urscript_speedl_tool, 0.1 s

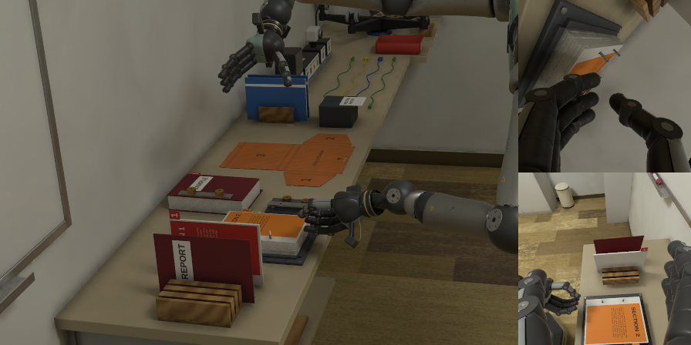R -41 546 1899, -24 48 -85, -96 1 27, 126, tips 0 -75 145, 23 74 147, 0 74 147, -23 74 147. L 60 847 1798, -85 34 41, -51 -74 -44, 11, tips 0 14 145, 23 -14 146, 0 -14 146, -23 -17 146. Base. Camera 956, -2 38 93, 100 6 0

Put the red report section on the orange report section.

speedl(in_tool([0.000, 0.000, 0.000, 0.00, 0.00, 0.00]), a=5) # right
rq_move(0) # right
set_thumb([0.000, 0.000, 0.000]) # right
set_index([0.000, 0.000, 0.000]) # right
set_middle([0.000, 0.000, 0.000]) # right
set_ring([0.000, 0.000, 0.000]) # right
speedl(in_tool([0.117, 0.156, -0.013, -0.23, -0.39, -1.04]), a=5) # left
rq_move(232) # left
set_thumb([0.000, 0.000, 0.000]) # left
set_index([0.000, 0.000, 0.000]) # left
set_middle([0.000, 0.012, -0.009]) # left
set_ring([0.000, 0.037, -0.010]) # left
set_base([0.000, 0.000, 0.00])
